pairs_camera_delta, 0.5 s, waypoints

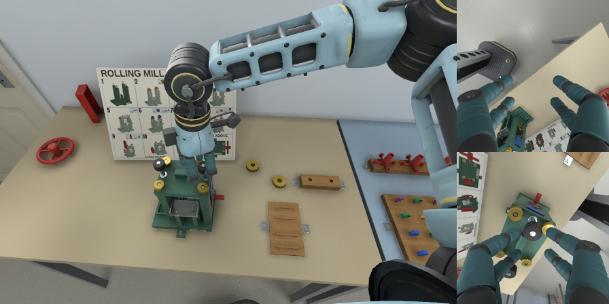R -72 32 489, -8 65 76, 39 72 -57, 36, tips 18 -26 131, 19 26 131, -19 25 131, -19 -26 131. L -460 156 332, 1 63 78, -72 -54 44, 56, tips 19 36 131, 19 -36 131, -19 -36 131, -19 36 131. Base. Camera 1485, 0 -62 -78

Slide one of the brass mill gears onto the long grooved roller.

R: position x=+1 y=-31 z=-39 grip=+1 thumb thumb_x=+0 thumb_y=+0 thumb_z=+0 index index_x=+0 index_y=+0 index_z=+0 middle middle_x=+0 middle_y=+0 middle_z=+0 ring ring_x=+0 ring_y=+0 ring_z=+0 | L: position x=+0 y=+0 z=+0 grip=+1 thumb thumb_x=+0 thumb_y=+0 thumb_z=+0 index index_x=+0 index_y=+0 index_z=+0 middle middle_x=+0 middle_y=+0 middle_z=+0 ring ring_x=+0 ring_y=+1 ring_z=+0
